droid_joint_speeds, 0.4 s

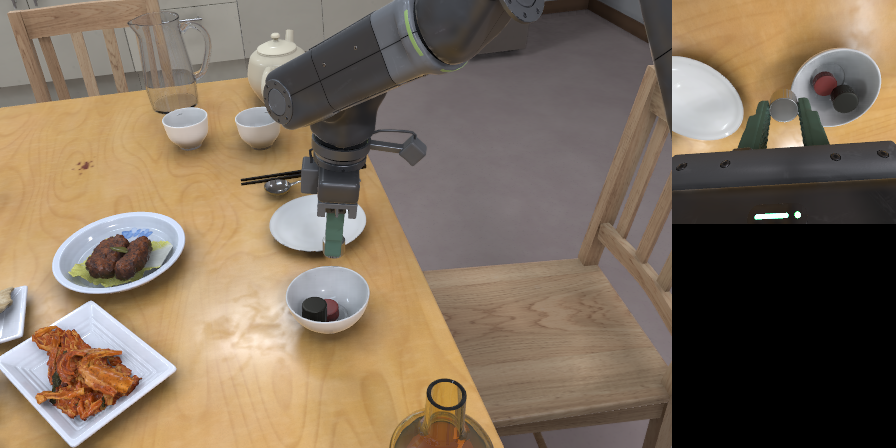R joints 62 45 77 5 53 -45, 280 -527 91, 11 -5 -99, 34 94 -1, 29. Torso joints 347. Camera 463 86 579, -24 -77 -59, -94 33 -5

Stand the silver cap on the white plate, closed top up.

[0.18, 0.36, -0.65, 0.02, 0.39, -0.89, 0.75, 0.000]
